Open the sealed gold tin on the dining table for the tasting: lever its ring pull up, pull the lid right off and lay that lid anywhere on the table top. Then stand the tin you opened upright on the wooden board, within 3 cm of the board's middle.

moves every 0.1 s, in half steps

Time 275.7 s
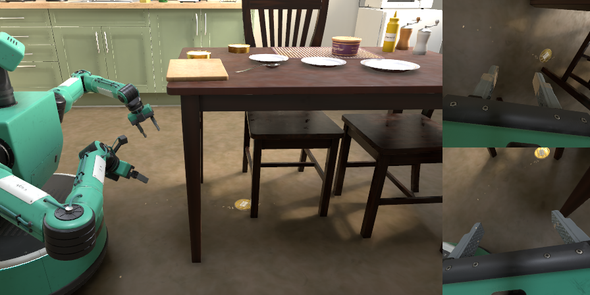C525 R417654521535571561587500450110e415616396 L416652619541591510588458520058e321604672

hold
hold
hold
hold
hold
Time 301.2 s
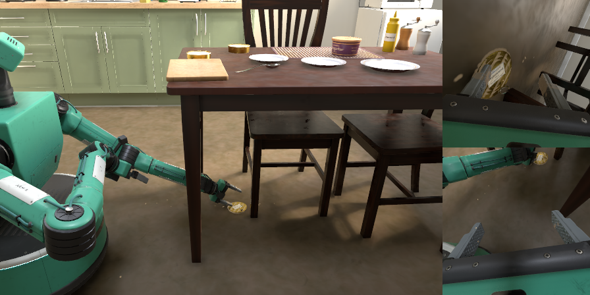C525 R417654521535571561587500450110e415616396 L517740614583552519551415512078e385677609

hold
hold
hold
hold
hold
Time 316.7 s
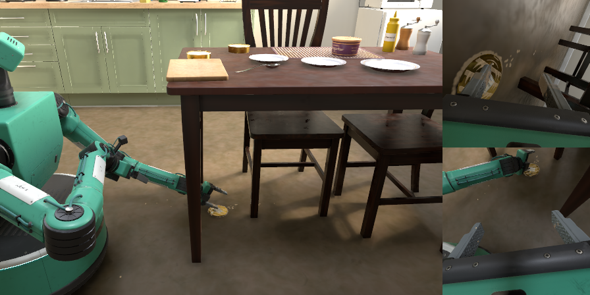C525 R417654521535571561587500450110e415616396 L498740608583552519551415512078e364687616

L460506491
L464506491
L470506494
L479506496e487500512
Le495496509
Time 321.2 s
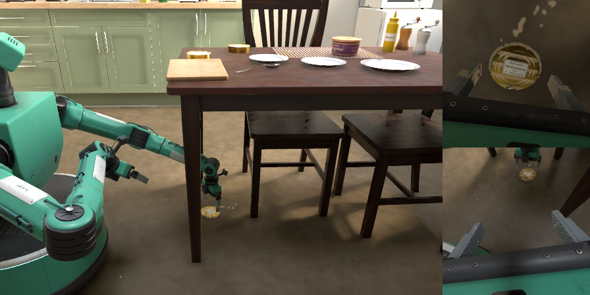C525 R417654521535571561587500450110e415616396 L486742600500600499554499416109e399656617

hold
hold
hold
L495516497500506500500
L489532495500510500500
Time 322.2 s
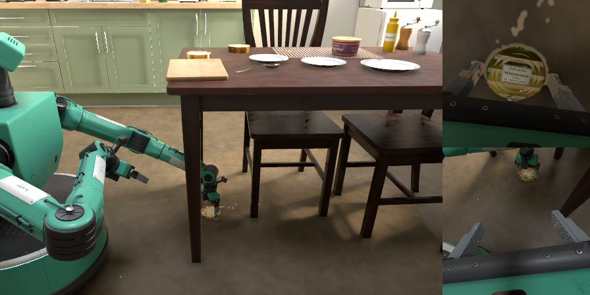C525 R417654521535571561587500450110e415616396 L485751599500600499551500414109e399660612

L500508500
L500510500
hold
hold
hold
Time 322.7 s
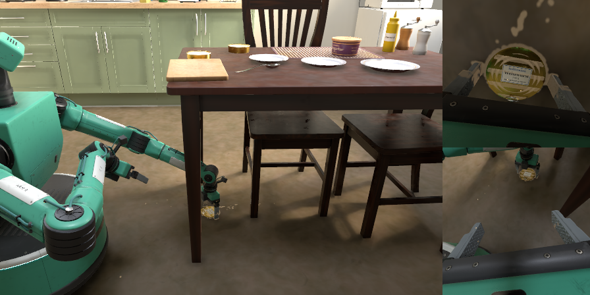C525 R417654521535571561587500450110e415616396 L485751599500600499551500414109e400660612

hold
hold
L500506500500500500496
L500502500
L500502500501500498496
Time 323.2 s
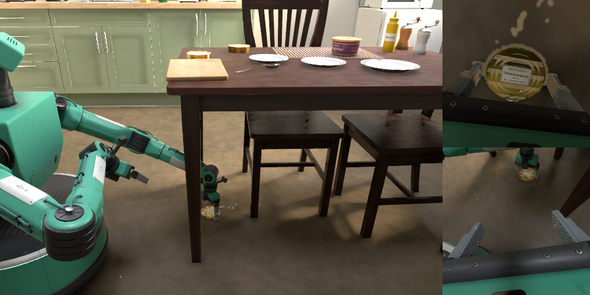C525 R417654521535571561587500450110e415616396 L485751599500600499550500414106e400660612

hold
L497502501500500500496
hold
L497502501500500500496
hold
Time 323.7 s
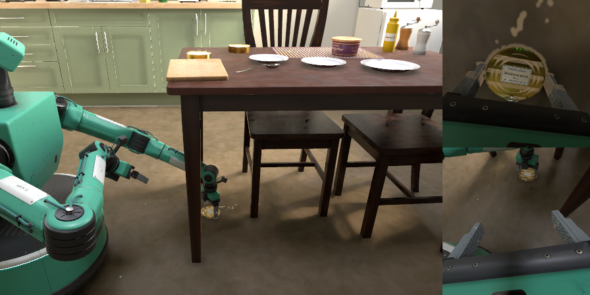C525 R417654521535571561587500450110e415616396 L485751599500600500551500414094e399660612

L500502500500500500496
hold
L500502500500500500496
hold
L497502501500500500496
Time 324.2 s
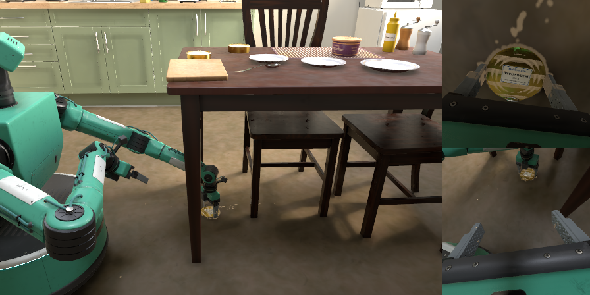C525 R417654521535571561587500450110e415616396 L485751599500600500550500414092e399660612

hold
hold
hold
hold
hold
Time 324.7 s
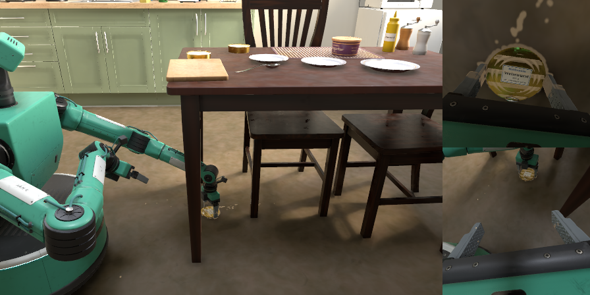C525 R417654521535571561587500450110e415616396 L485751599500600500550500414092e399660612

hold
L497494501
L497486501
L502474501
L503468499
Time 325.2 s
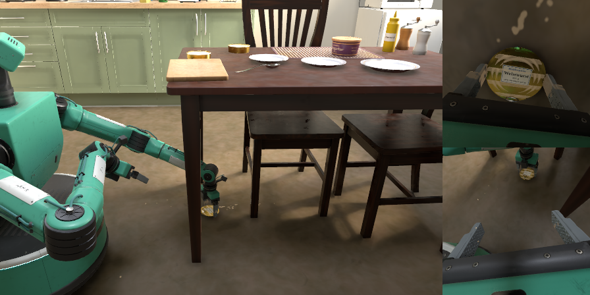C525 R417654521535571561587500450110e415616396 L485748599500600500550500414092e399659614

L500468500
L499470502
L498480499
hold
L500498500
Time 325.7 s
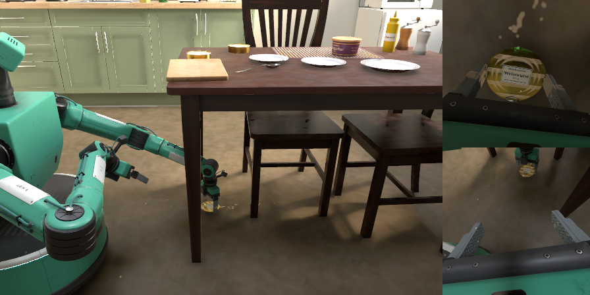C525 R417654521535571561587500450110e415616396 L485743599500600500550500414092e398657617

hold
hold
hold
hold
hold
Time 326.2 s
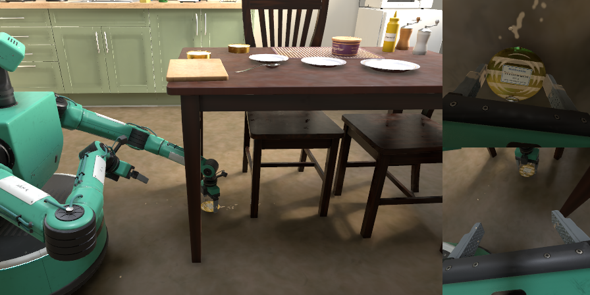C525 R417654521535571561587500450110e415616396 L485743599500600500550500414092e398657617

L477478506
L456460511e468486564
L450454515
L451452513
L444444514
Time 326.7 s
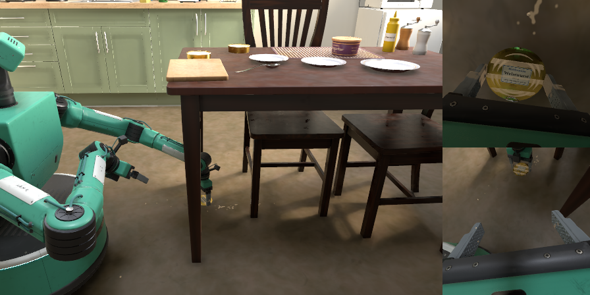C525 R417654521535571561587500450110e415616396 L475734602501600500550500414092e389654632

L440434517
L434424520
L429418520
L427416519
L428414522
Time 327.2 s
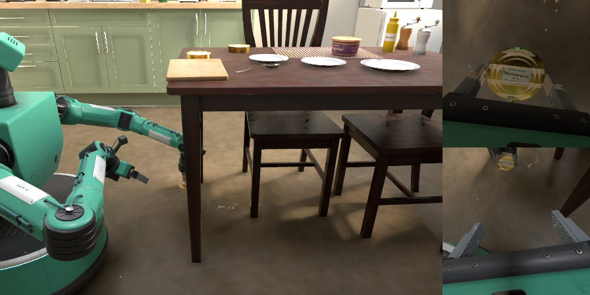C525 R417654521535571561587500450110e415616396 L456713607501600500550499414092e374645650

L428416522
L429416520e447448547
L432416519
L434414520
L442418518
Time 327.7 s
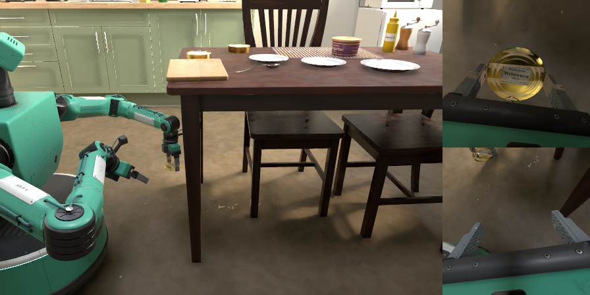C525 R417654521535571561587500450110e415616396 L437691613501600500550499414092e358631663

L452420516
L457422514
L459420515
L459420515
L457420514
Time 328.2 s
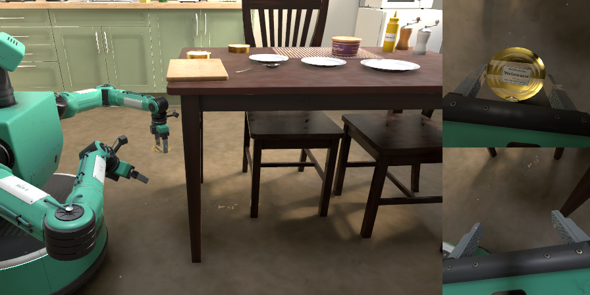C525 R417654521535571561587500450110e415616396 L425669618501600500550499414092e347620669

L460422513
L461426514
L476456508
L490484502
L498498499
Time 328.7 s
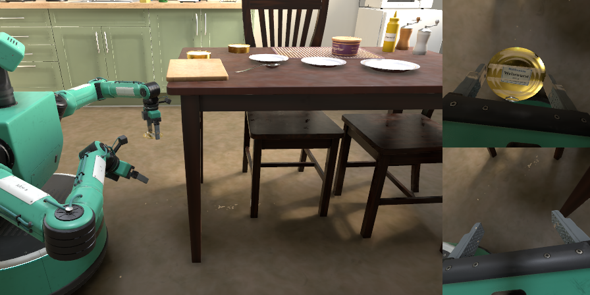C525 R417654521535571561587500450110e415616396 L417655620500600500550499414092e340614671

hold
hold
hold
hold
hold
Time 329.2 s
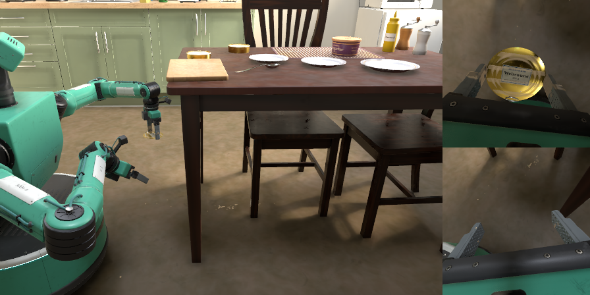C525 R417654521535571561587500450110e415616396 L417655620500600500550500414092e340614671

hold
R498496499 L500496500
R498492499 L500492500e505492498
R500486500e500484500 L499484497e503484499
R500480500e500478500 L498478499e503480499
